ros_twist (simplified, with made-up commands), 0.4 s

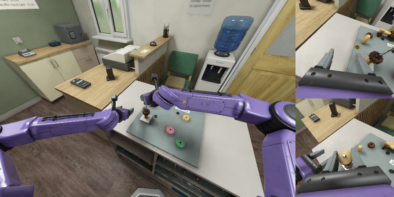R 548 42 232, 68 41 -61, 52 -86 0, 40. L 538 164 128, 81 -15 -57, -17 -98 0, 67. Base. Camera 132 5 606, 73 5 -68, 6 -100 0

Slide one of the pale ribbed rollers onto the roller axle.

right_twist: {linear: {x: -0.001, y: 0.000, z: -0.167}, angular: {x: 0.00, y: 0.00, z: 0.00}}
right_gripper: {position: 0.001}
left_twist: {linear: {x: 0.000, y: 0.000, z: 0.000}, angular: {x: 0.00, y: 0.00, z: 0.00}}
left_gripper: {position: 0.067}
cmd_vel: {linear: {x: 0.000, y: 0.000}, angular: {z: 0.000}}
